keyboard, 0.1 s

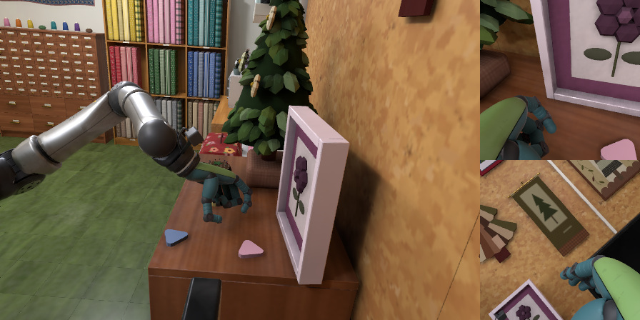R -401 209 330, 73 -2 68, 64 -31 -70, 96, tips 15 -12 123, 21 106 124, 4 106 125, -13 107 122, -28 104 102. L 8 367 579, 34 85 -40, -76 0 -65, 34, tips 15 -13 110, 16 -81 111, 6 -44 74, -10 -40 66, -21 -39 60. Camera 397, 2 38 93, 100 -6 0

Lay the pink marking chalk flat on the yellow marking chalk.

L> d7 s14 e1
